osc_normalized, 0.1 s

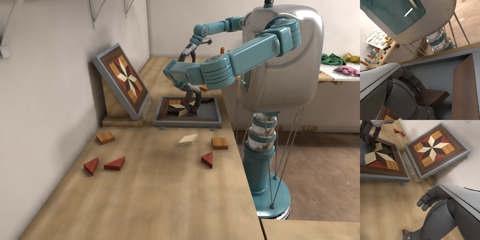R 417 -279 143, 0 0 -100, 81 59 0, 62, tips 15 8 125, 22 85 125, 4 86 125. L 384 110 54, 1 0 -100, 70 71 0, 36, tips 15 -20 124, 21 -70 125, 4 -71 125. Base. Camera 390 1122 519, 5 -88 -47, -100 -5 0

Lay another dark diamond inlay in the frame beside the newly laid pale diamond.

[0.000, 0.000, 0.000, 0.000, 0.000, 0.000, -0.31, 0.000, 0.000, 0.000, 0.000, 0.000, 0.000, 0.000, 0.000, 0.000, 0.000, 0.001, -0.012, -0.001, 0.013, 0.001, 0.56, 0.000, 0.000, 0.000, 0.000, 0.000, 0.000, 0.000, 0.000, 0.000, 0.000, 0.000, 0.000]
